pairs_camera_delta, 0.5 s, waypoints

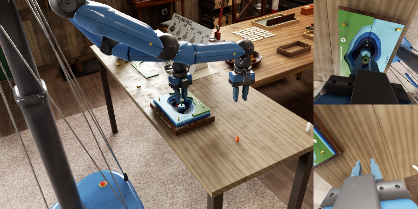R 358 -30 1294, 8 83 54, 99 -14 8, 29. L 112 -25 1382, 8 84 54, -90 30 -33, 23. Base. Camera 830, -8 -84 -54

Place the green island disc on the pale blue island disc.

R: position x=+0 y=+0 z=+0 | L: position x=+2 y=+17 z=+10 grip=-23 | base forward=+0 left=+0 turn_left=+0.0
